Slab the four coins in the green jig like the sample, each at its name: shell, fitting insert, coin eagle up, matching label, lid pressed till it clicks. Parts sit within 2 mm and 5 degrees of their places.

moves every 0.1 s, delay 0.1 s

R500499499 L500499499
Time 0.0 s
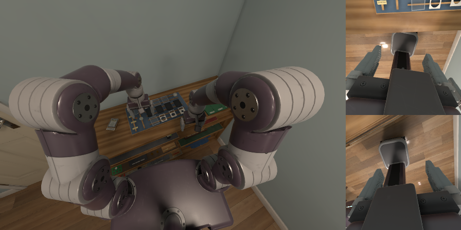C555 R530640327500600500598500519094e542534280 L464630341500600500598500520094e456539281 E489554

B500500498
B501500492
B502499483
B503498474
B504498466
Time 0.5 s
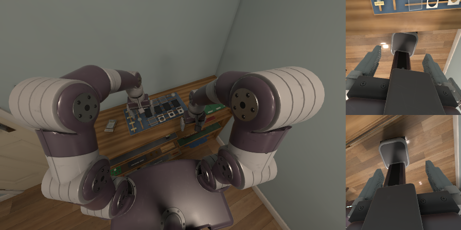C555 R530640327500600500598500519094e542534280 L464630341500600500598500520094e457539282 E489554

B504498458
B505497450
B506497443
B507497437
B507496431
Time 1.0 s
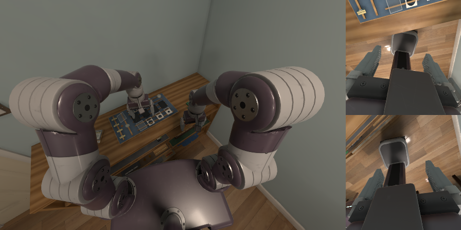C555 R530640327500600500598500519094e542534280 L464630341500600500598500520094e456539281 E489554

B508495426
B508495422
B508495419
B509495417
B509495416
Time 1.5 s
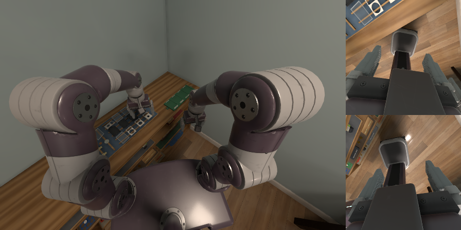C555 R530640327500600499598500519094e542534280 L464630341500600499598500520094e456539281 E489554

B509495414
B508495415
B509495415
B509495418
B508496422
